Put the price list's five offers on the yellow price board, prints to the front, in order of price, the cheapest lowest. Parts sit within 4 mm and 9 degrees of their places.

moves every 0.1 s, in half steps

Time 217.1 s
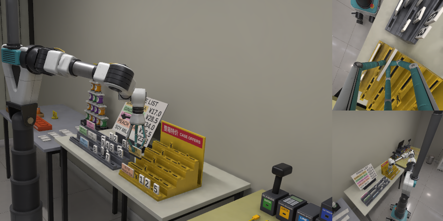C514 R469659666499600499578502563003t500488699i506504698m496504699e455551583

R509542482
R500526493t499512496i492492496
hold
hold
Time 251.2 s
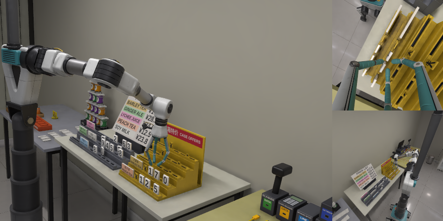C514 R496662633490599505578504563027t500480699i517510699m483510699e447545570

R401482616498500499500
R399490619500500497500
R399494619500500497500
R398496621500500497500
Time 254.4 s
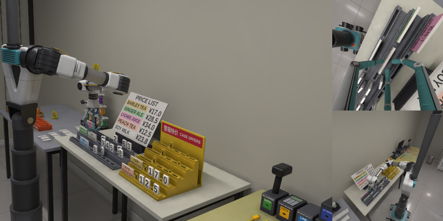C514 R393664760499600500578500563027t500480700i517510699m483510699e443575684

R497508500
R497520500500500497500
R497536500
R497546500t500504500i499499501m502498500
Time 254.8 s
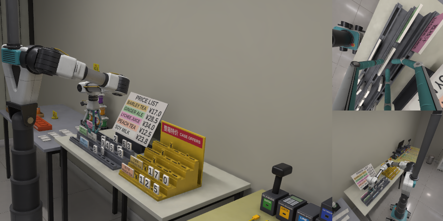C514 R393668760500600500578500563027t500480700i517510699m483510699e442577684

R497544498t500506500i497498501m504497500
R498534499t500506500i496497500m504498500
R497518500500500500500t500506500i495497500m504498500
Rt500506500i495497500m504498500
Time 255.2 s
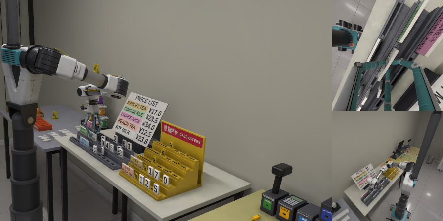C514 R393673760500600500578500563016t500487700i513508700m487507699e440580684

Rt500506500i495497500m504498500
Rt500500499i495497500m504497500
Ri494496499m505496500
Ri494495499m505496499
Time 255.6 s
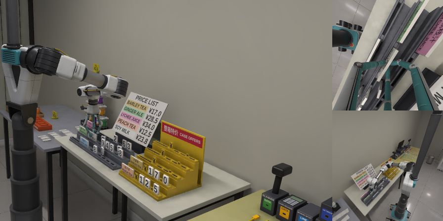C514 R393673760500600500578500563008t500487700i507505700m492505700e440580684

Ri500499499m505496499
Rt500501500m505496500
Rt500503499i497497499m502498499
Rt500507498i491494497m507495496
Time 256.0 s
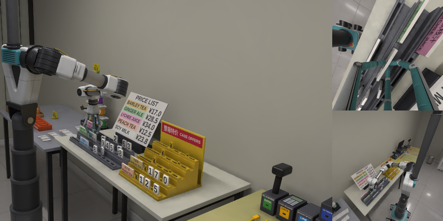C514 R393673760500600500578500563007t500486700i507505700m494504700e440580684

R498496499t500511496i486491495m512492494
R498492499t500512496i486491494m513491494e504490501
R498480499t500512496
R497464500
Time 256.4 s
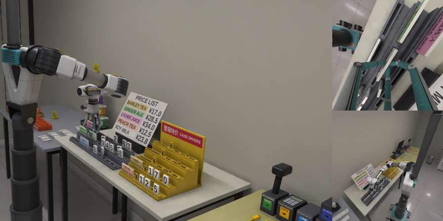C514 R393673760500600500578500563003t500487699i504504699m495504699e440579684

R498440499
R501416496
R516400479
R537396458e551442456
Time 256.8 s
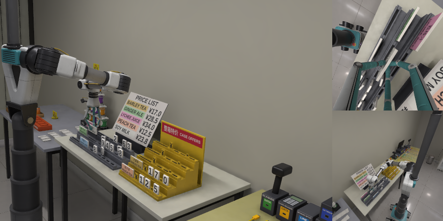C514 R394660758500600500578500563003t500487699i504504699m495504699e443574683

R565412434e565446429
R584436416e570454405
R595462402e569466387
R601476398
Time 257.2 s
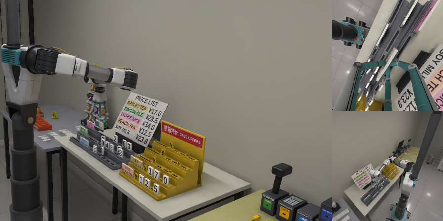C514 R406650748500600501578499563003t500487699i504504699m495504699e454566670

R602486397
R603488395497500500500
R603490395
R603490395
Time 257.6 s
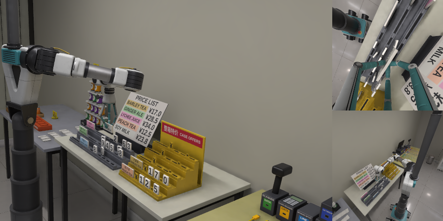C514 R423648731500600500578500563003t500487699i504504699m495504699e462563649

R603490395i488491494m511491495e523472364
R603490395e516468364
R603490395e508466368
R603490395497500500500
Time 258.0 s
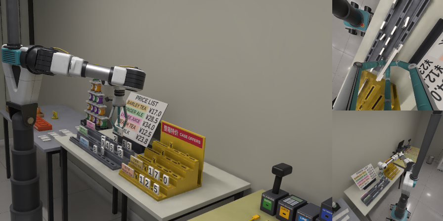C514 R441647712499600500578501563003t500487699i504503699m495503699e465559628

R603490395
R602490397
R603490395
R603490395
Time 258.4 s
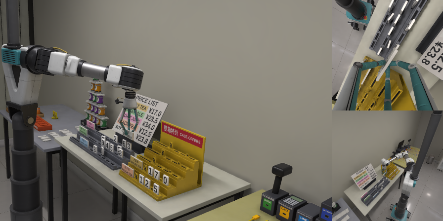C514 R458646696499600499578501563003t500487699i504503699m495503699e464555609

R603490395
R602494397
R601506398
R594520403
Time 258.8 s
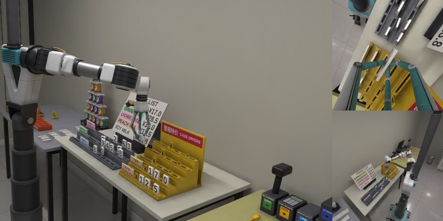C514 R475646680499600499578502563003t500487699i504503699m495503699e460551594

R571542426
R545560451
R521560476
R509548489
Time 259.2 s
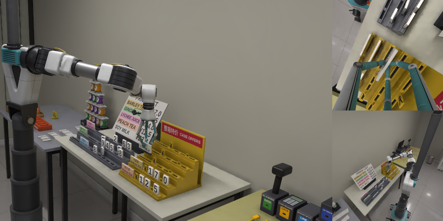C514 R483655672499600499578502563003t500487699i504503699m495503699e458552589

R501528496
hold
hold
hold
hold
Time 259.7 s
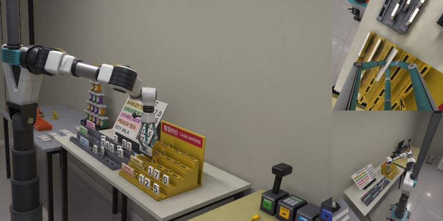C514 R483658671499600499578501563003t500487699i504503699m495503699e458553590

R497504500500498500500t499512496i489490494m511491495
R496512499500496500500
R496520499
R496522499
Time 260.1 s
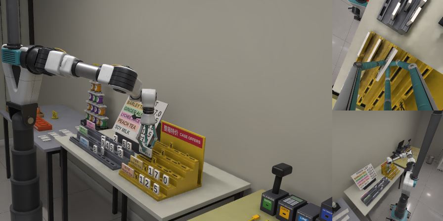C514 R483660671499600499577502564003t500487699i504503699m495503699e458553590

R496520499500498500500
R496518499
R496518499e504498508
R497516500
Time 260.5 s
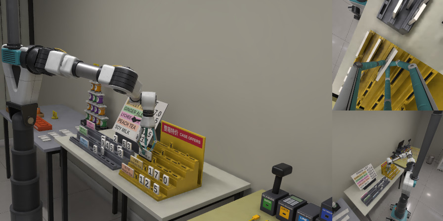C514 R483664671499600499576502565003t500487699i504503699m495503699e458554591

R496514502
R493512502
R495508504t499512496i490491495m510492495
hold
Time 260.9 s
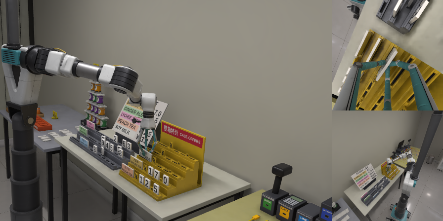C514 R483665671499600499576502565003t500487699i503503698m495503699e459554592

hold
hold
hold
R494498501t499509497i493493496m508494497
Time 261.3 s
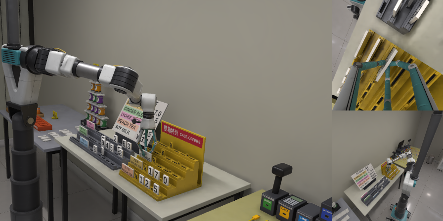C514 R483666671499600499576502565003t500487699i504503699m495503699e459554593

Rt500503499i497497499m503498499
R496496502t500499500i501500500m499500500
Rt500499500i501501500m499501500
R496494499t500499500i502501500m499501500
R496490499t500498500i502501500m498501500
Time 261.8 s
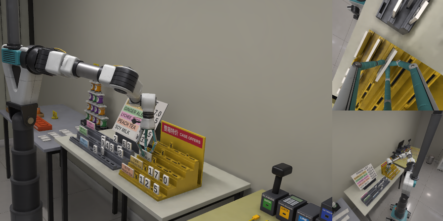C514 R483666671499600499576502565008t500484700i506505699m493504700e459554593

R496476499t500495500i507503500m494503500
R494460501t500492500i511505500m490506500
R486440512t500496500
R469428527t500500499
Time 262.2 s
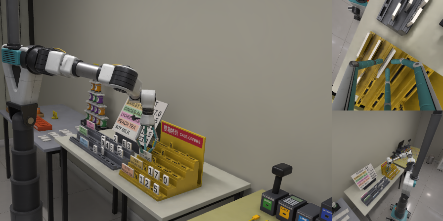C514 R482660672499600499576501565028t500478700i516509699m483510700e458553591

R445434556504498498500t500502500
R422450579505496496500
R404470596506492495500i501500500
R398486601506492495500
